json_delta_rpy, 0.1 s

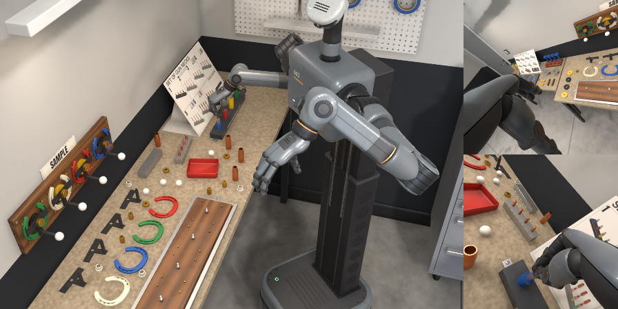R 207 -560 968, 0 -2 -100, 96 -27 0, 0, tips 16 45 122, 24 51 125, 6 47 121, -13 42 58. L 470 386 1430, 0 0 -100, -100 0 0, 96, tips 17 13 122, 29 -106 123, 6 -107 125, -18 -107 121. Base. Camera 1004 1250 2318, -33 -71 -63, -89 45 -3

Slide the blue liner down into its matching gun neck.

{"right": {"position": {"x": 0.0, "y": 0.1, "z": 5.0}, "thumb": {"thumb_x": 0.0, "thumb_y": 1.0, "thumb_z": -0.5}, "index": {"index_x": 0.0, "index_y": -1.2, "index_z": -1.0}, "ring": {"ring_x": -0.1, "ring_y": 0.0, "ring_z": -0.9}}}
